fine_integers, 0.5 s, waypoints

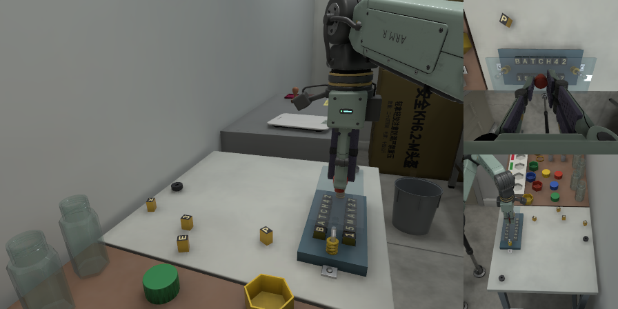R 476 125 112, 0 0 -100, 30 -95 0, 22. Base. Camera 319 585 332, 62 -70 -36, -76 -65 -5
47612,12506,11169,31028,4809,-11,2243,0,0,0

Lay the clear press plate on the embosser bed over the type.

47614,12512,10338,31025,4808,-10,1834,26,-61,4
